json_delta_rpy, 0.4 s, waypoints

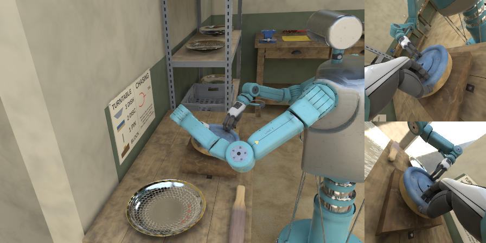R 488 117 130, 17 25 -95, 6 96 26, 15, tips 15 36 124, 24 66 125, 6 67 125. L 505 326 147, 14 -10 -99, 8 99 -9, 15, tips 14 -33 124, 23 -64 125, 4 -63 126. Base. Camera -184 1198 811, 60 -66 -44, -76 -65 -6

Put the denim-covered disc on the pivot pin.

{"right": {"position": {"x": 3.0, "y": 0.1, "z": -14.9}, "rotation": {"roll": 1.4, "pitch": 0.0, "yaw": 0.0}, "grip": 0.00, "thumb": {"thumb_x": 4.2, "thumb_y": 31.9, "thumb_z": -15.9}, "index": {"index_x": -2.6, "index_y": -18.9, "index_z": -6.9}, "middle": {"middle_x": -0.6, "middle_y": -16.0, "middle_z": -6.6}}, "left": {"position": {"x": 2.0, "y": 0.9, "z": -11.5}, "rotation": {"roll": 1.2, "pitch": -0.5, "yaw": 0.4}, "grip": 0.00, "thumb": {"thumb_x": 5.0, "thumb_y": -32.6, "thumb_z": -15.5}, "index": {"index_x": -2.1, "index_y": 16.8, "index_z": -6.6}, "middle": {"middle_x": 0.4, "middle_y": 18.0, "middle_z": -8.4}}, "base": {"forward": 0.3, "left": -0.1, "turn_left": 0.0}}
